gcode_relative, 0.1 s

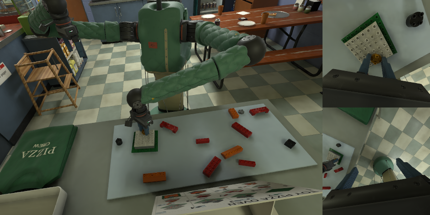R 575 -324 386, 0 0 -100, -52 -85 0, 110. L 757 31 56, 0 0 -100, -54 -84 0, 31. Base. Camera 1290 278 715, -72 -20 -66, -20 98 -8

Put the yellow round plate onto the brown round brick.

T1 G91 G1 X1.0 Y-0.1 Z-0.5
T2 G91 G1 X0.4 Y0.8 Z6.4 A0.0 B0.0 C0.0 S21.2
